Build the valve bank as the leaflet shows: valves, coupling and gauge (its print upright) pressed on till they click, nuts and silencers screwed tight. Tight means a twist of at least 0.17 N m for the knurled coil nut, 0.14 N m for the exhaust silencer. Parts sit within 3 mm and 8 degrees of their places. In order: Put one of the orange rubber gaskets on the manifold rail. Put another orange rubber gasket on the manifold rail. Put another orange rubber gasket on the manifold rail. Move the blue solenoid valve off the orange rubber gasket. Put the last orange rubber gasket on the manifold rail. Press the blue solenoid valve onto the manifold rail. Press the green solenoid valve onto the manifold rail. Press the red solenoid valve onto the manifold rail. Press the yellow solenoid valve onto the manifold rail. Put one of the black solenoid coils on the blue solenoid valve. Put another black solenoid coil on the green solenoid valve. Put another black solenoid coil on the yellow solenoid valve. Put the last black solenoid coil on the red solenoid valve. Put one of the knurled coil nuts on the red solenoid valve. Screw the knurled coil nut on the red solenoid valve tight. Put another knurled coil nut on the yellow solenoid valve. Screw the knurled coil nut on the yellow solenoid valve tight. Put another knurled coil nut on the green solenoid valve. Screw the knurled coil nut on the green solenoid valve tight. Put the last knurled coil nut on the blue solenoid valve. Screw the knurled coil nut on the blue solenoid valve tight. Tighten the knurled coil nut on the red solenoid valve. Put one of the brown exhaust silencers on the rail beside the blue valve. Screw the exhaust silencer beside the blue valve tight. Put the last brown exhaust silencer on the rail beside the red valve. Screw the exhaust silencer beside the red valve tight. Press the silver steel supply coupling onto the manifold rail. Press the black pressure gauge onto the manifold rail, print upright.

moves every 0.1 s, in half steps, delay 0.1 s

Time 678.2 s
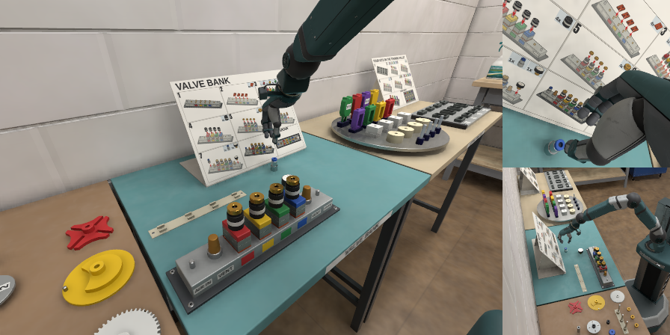C528 R512562411500600500471500596033t515523624i521570626m504571625e547469309

R507556503
R502532500
R502518498
R500508500
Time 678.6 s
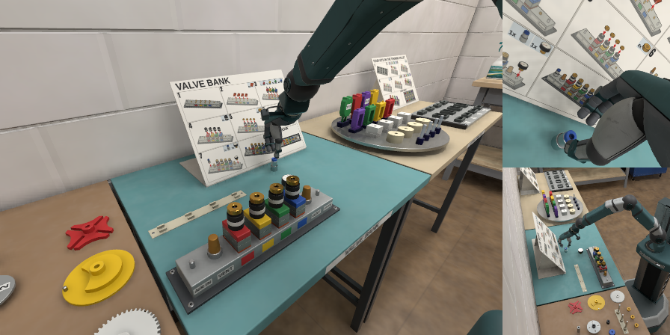C528 R513570411500600500471500596033t515523624i521570626m504571625e547471312

hold
R500500500
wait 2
R500512498
R502530498
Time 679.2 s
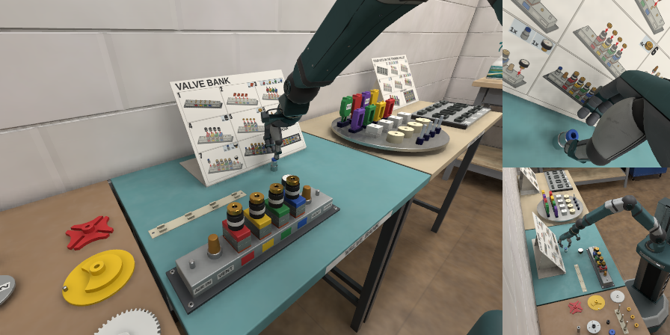C528 R513571411500600501471499596033t515523624i521570626m504571625e546472313

R502540498
R500534500
R500522498
hold
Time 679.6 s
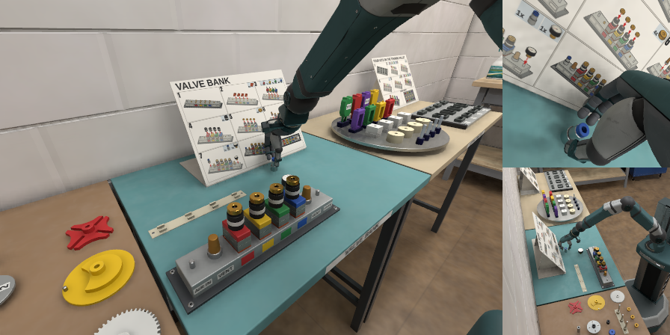C528 R513578411500600500471500596033t515523624i521570626m504571625e546474315

hold
hold
Rt500505500i500495500m500495500
hold
Rt500505500i500494500m500495500
